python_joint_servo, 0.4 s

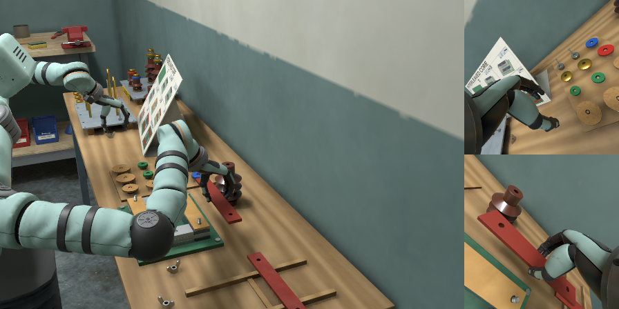R joints 87 51 -49 104 87 -110 100, 615 -117 904, 2 0 -100, 100 -1 2, 28, tips 12 18 104, 17 58 105, 4 59 105. L joints 121 118 -92 136 -127 83 -141, 453 365 951, 0 0 -100, -97 -25 0, 53, tips 13 -7 104, 17 -72 105, 3 -72 105. Torso joints 124. Base. Camera 250 -1147 1493, 34 85 -40, 93 -37 -2
right.servo_j([1.513, 0.894, -0.862, 1.822, 1.512, -1.927, 1.744])
right.gripper.move(0.028)
right.move_thumb(0.012, 0.018, 0.104)
right.move_index(0.017, 0.058, 0.105)
right.move_middle(0.004, 0.059, 0.105)
left.servo_j([2.104, 2.058, -1.600, 2.377, -2.216, 1.448, -2.464])
left.gripper.move(0.053)
left.move_thumb(0.013, -0.007, 0.104)
left.move_index(0.017, -0.072, 0.105)
left.move_middle(0.003, -0.072, 0.105)
torso.move(0.124)
base.move(0.000, 0.000, 0.000)

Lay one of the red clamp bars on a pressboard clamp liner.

right.servo_j([1.605, 0.743, -0.975, 1.842, 1.538, -2.036, 1.983])
right.gripper.move(0.013)
right.move_thumb(0.014, 0.041, 0.097)
right.move_index(0.017, 0.043, 0.100)
right.move_middle(0.004, 0.051, 0.102)
left.servo_j([2.104, 2.059, -1.600, 2.378, -2.216, 1.447, -2.463])
left.move_thumb(0.013, -0.006, 0.104)
